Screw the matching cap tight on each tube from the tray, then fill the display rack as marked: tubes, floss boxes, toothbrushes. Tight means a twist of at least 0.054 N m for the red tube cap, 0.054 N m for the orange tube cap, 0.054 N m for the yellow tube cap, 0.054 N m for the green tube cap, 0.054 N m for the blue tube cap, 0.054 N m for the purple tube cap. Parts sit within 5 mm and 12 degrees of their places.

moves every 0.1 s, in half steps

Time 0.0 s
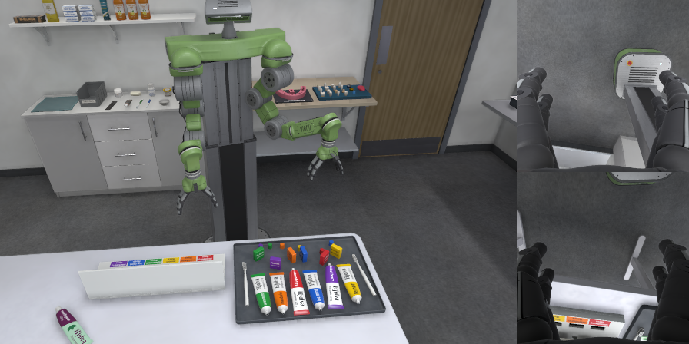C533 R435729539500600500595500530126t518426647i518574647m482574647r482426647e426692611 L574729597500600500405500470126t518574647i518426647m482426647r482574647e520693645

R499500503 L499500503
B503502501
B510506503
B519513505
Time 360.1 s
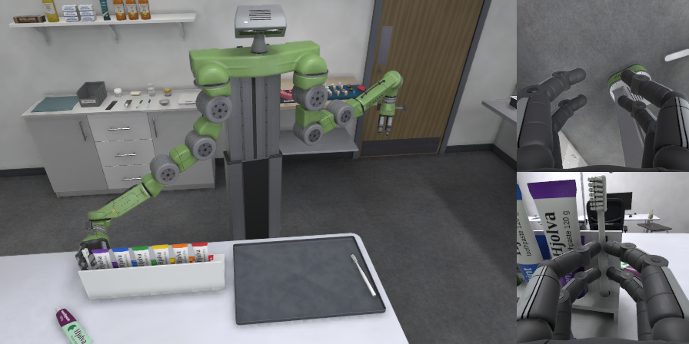C533 R362724454525499403403502475002t518491646i518509646m482511646r482490646e406690549 L653703656500600500474500403040t518528647i518472647m482472646r482528647e589665622

R502498499500502500500t500503499i500496498m500495498r500505498
Rt500499500i500501500m500501500r500499500
Rt500499500i500501500r500499500
Rt500498500i500502500m500502500r500498500
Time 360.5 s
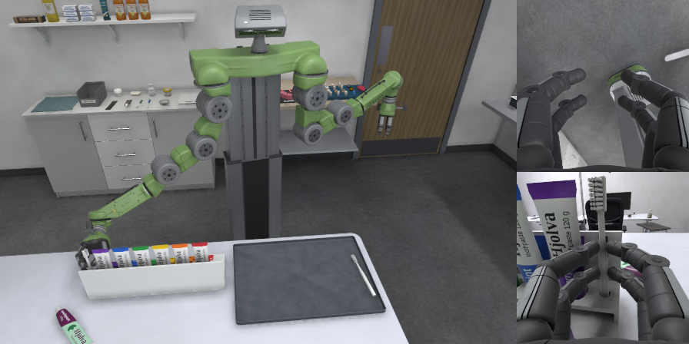C533 R362724454524500403403502476005t518489646i518511646m482513647r482489647e407690549 L653703656500600500474500403040t518528647i518472647m482472646r482528647e589665622

Rt500498500i500502500m500502500r500498500
R501500502t500497500i500503500m500503500r500497500
R501500502500506500500t500497500i500503500r500497500
R501500502500514500500i500503500m500501500
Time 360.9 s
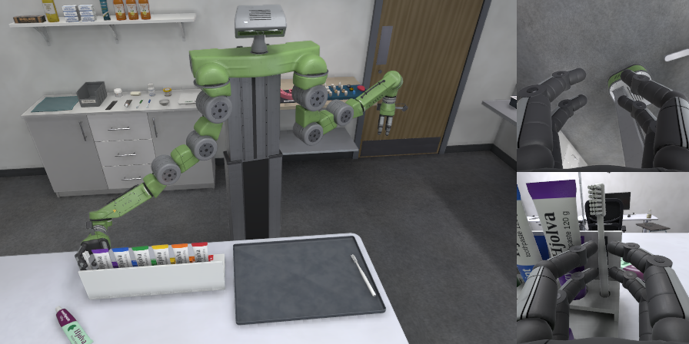C533 R362724454523500403403502477011t518486646i518513646m482515647r482486647e408691549 L653703655500600500474500403040t518528647i518472647m482472646r482528647e589665622

R505500502500522500500t500498500
R505498502500528500500t500502500i500498500m500498500r500503500
R505498502500524500500t500505500i500496500m500495500r500505500
R505498502497518499500
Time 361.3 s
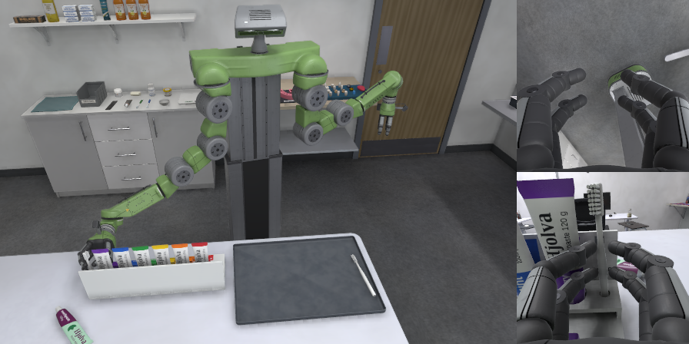C533 R362724454506500400400502494010t518487646i518513646m482514647r482487647e419696554 L654704656500600500474500403040t518528647i518472647m482472646r482528647e589665622

Rt500501499i500498499m500498499r500503499
Rt500504498i500493497m500493497r500508496
R497500499500500500500t500504498i500492497m500492496r500509496
Ri500494498m500492497
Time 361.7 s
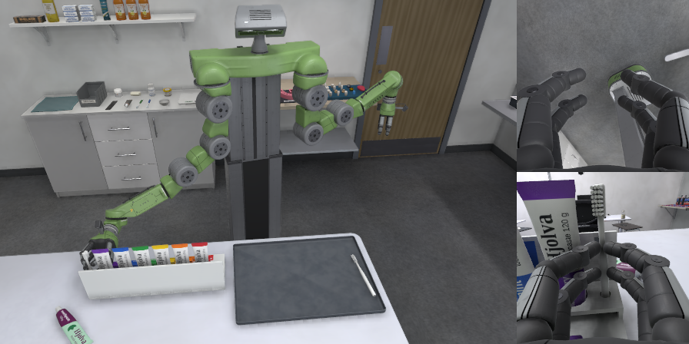C533 R362723454502499400400502498000t518492645i518507644m482512646r482490646e422698555 L654703656500600500474500403040t518528647i518472647m482472646r482528647e589665622

hold
R499500503500492500500
R498500501500482500500
R496500500500476500500
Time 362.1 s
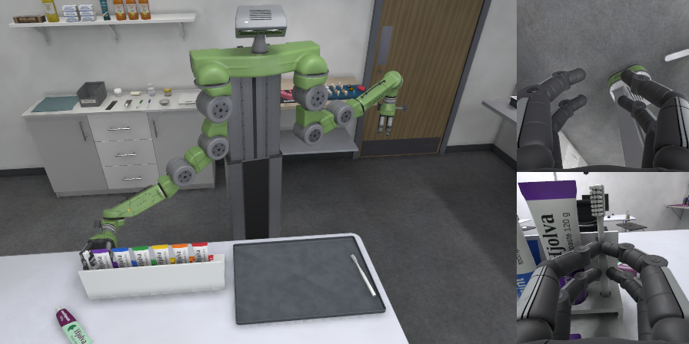C533 R362723454508499400400502492000t518492645i518506644m482511646r482491646e418696554 L654704656500600500474500403040t518528647i518472647m482472646r482528647e589665622

R493502499500472500500m500494498r500506498
R493500499502476499500t500501500i500499500m500498499r500502499
R496500500502484499500t500499500i500501500m500501500r500499500
R501500502501492502500r500499500
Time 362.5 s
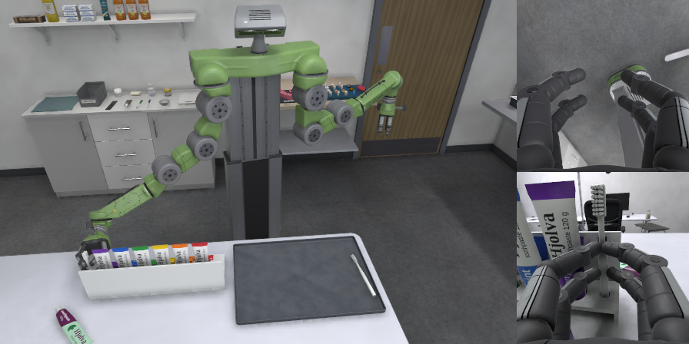C533 R362724454524499403403502476000t518492645i518507644m482512646r482489646e407691549 L653703655500600500474500403040t518528647i518472647m482472646r482528647e589664622

R503498501501496502500t500497500i500502500m500502500r500498500
Rt500497500i500503500m500503500r500498500
R500498500
R500500500500502500500t500497501i500505501m500501500r500497500
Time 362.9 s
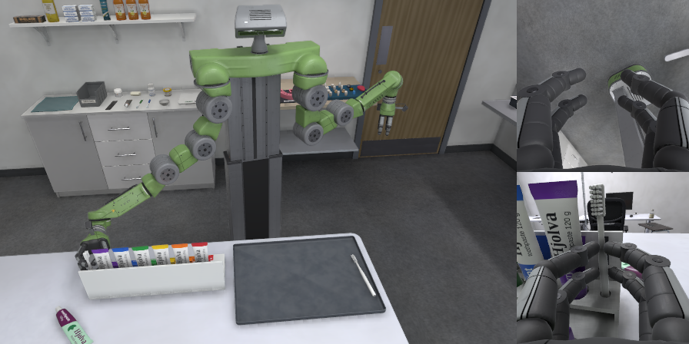C533 R362724454526500403403502474004t518489645i518509644m482515646r482487646e406690549 L654703656500600500474500403040t518528647i518472647m482472646r482528647e589665622

R501500502500514500500t500496501i500505501m500501500
R505500502500528500500t500499501i500502502m500499500r500501500
R508498503500530500500t500503501i500499502m500496501r500504501
R506494504498526501500
